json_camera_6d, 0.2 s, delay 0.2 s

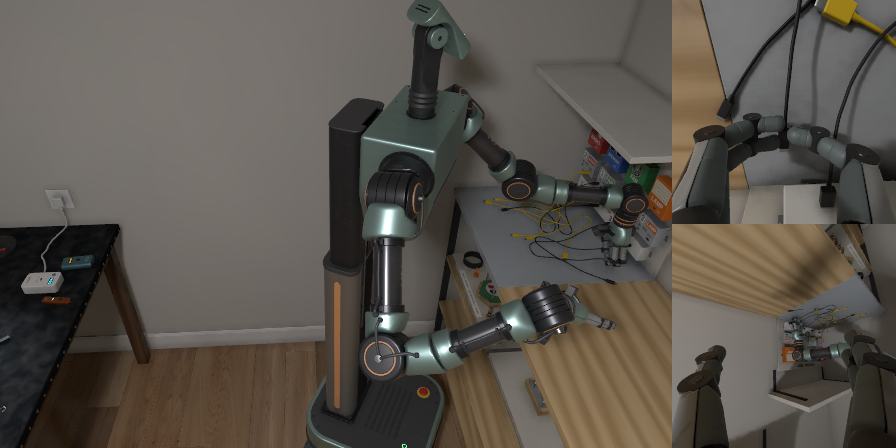R 513 177 1110, 58 11 81, -71 -42 57, 126, tips 0 -75 146, 12 74 147, -12 74 147. L 850 114 1619, 0 80 61, 4 -60 80, 4, tips 0 12 129, 12 -7 130, -12 -11 131. Base. Camera 1096, 0 -80 -60
{"right": {"position": [0.513, 0.177, 1.110], "rotation": [-0.404, 0.899, 0.167, -0.708, -0.423, 0.566], "gripper": 0.126, "thumb": [0.000, -0.075, 0.146], "index": [0.012, 0.074, 0.147], "middle": [-0.012, 0.074, 0.147]}, "left": {"position": [0.850, 0.114, 1.619], "rotation": [-0.999, -0.024, 0.037, 0.044, -0.605, 0.795], "gripper": 0.004, "thumb": [0.000, 0.012, 0.129], "index": [0.012, -0.007, 0.130], "middle": [-0.012, -0.011, 0.131]}, "base": [0.000, 0.000, 0.000]}

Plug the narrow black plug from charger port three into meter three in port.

{"right": {"position": [0.512, 0.177, 1.110], "rotation": [-0.404, 0.899, 0.167, -0.708, -0.423, 0.566], "gripper": 0.126, "thumb": [0.000, -0.075, 0.146], "index": [0.012, 0.074, 0.147], "middle": [-0.012, 0.074, 0.147]}, "left": {"position": [0.867, 0.023, 1.592], "rotation": [-0.993, 0.112, 0.032, -0.043, -0.606, 0.794], "gripper": 0.000, "thumb": [0.000, -0.007, 0.115], "index": [0.012, 0.008, 0.120], "middle": [-0.012, 0.007, 0.120]}, "base": [0.000, 0.000, 0.000]}
